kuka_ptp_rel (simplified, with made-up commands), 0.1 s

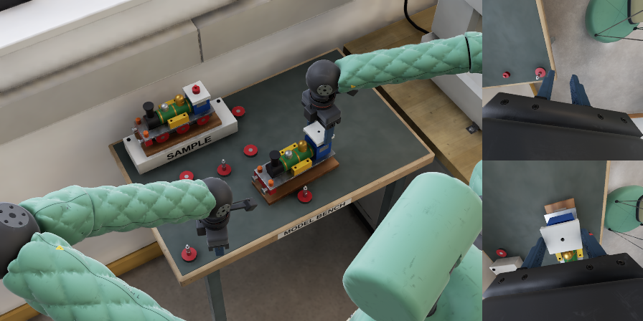R joints 91 73 -105 119 -97 77 147, 636 -424 155, 0 0 -100, -98 18 0, 67. L joints 115 21 -130 127 92 -52 151, 555 11 172, 1 0 -100, -82 58 -1, 31. Torso joints 803. Base. Camera -73 438 1552, 45 -37 -81, -67 -74 -4

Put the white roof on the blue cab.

R: PTP_REL {A1 -0.20, A2 -0.05, A3 -0.05, A4 -0.07, A5 -0.16, A6 -0.19, A7 0.02}
R: GRIP(55.9)
